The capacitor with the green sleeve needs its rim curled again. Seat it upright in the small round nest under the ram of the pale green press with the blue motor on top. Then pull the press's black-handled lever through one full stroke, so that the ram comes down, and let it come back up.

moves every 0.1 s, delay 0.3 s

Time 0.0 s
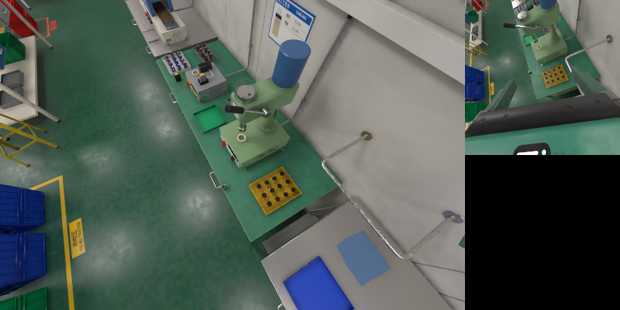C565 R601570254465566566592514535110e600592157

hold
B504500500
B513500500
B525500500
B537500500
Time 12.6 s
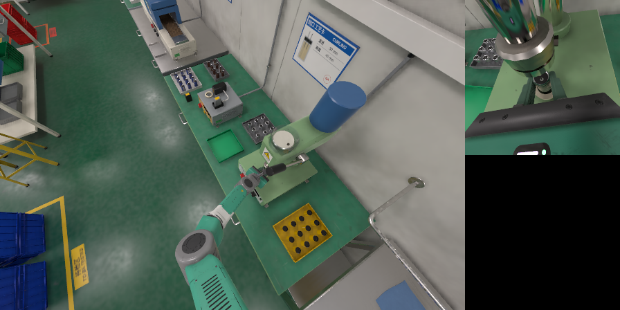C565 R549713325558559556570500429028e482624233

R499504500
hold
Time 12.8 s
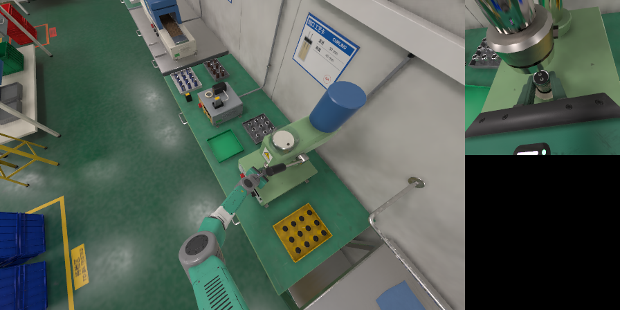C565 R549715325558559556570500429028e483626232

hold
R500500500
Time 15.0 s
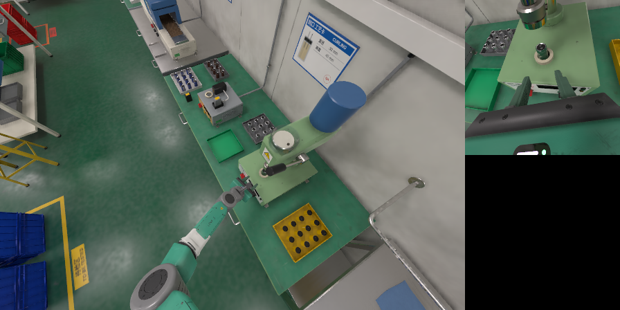C565 R524703304558559556570500428048e459614211

R484449480501504499500e478469469
R491445484501506499500e489484460
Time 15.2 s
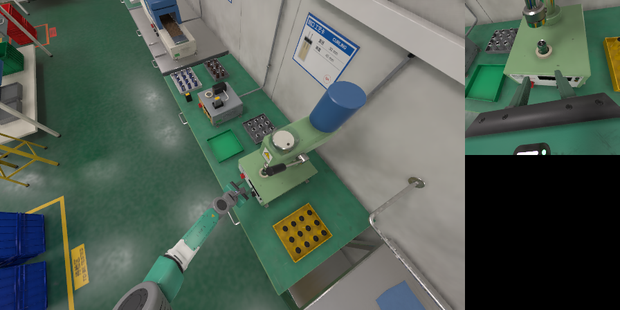C565 R518696298557559556570500429048e453607204

R497443488500506499500e496494457
R501442492500505500500e500498463
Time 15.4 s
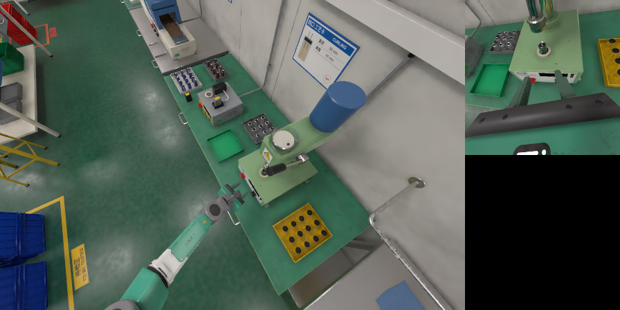C565 R514686293559559555568500427048e448600199

R505441495500505500500e502500471
R507441496500505499500e504503477
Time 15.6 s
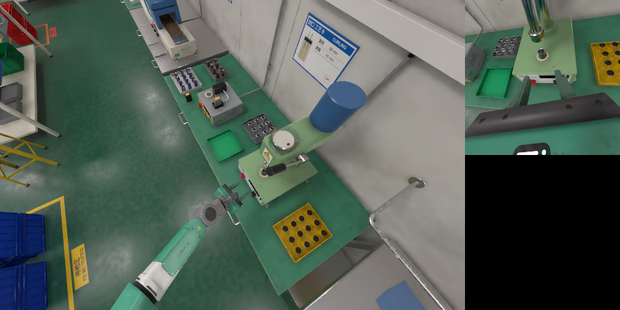C565 R513675290561559553565500424048e446598191

R508440496501506499500e507508481
R508440496501506499503e510514484
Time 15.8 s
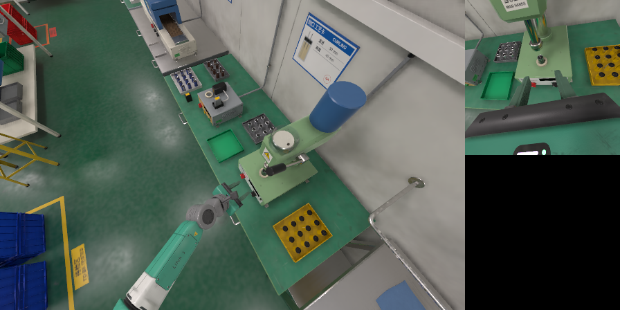C565 R514664289563559551563500422048e447597185

R508441496501505499500e512519489
R507441497500505499500e514523496
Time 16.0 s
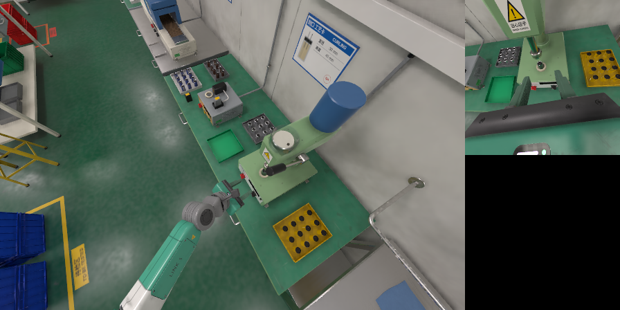C565 R515652288565558549560500420048e448598181

R508441496500505499500e515525505
R508441496500505500500e515525513
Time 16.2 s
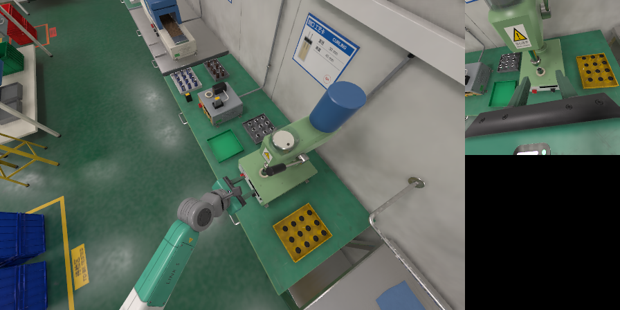C565 R517640287567558547558500418051e450601178

R507444496500505500500e514524520
R506449497501505499500e509517524
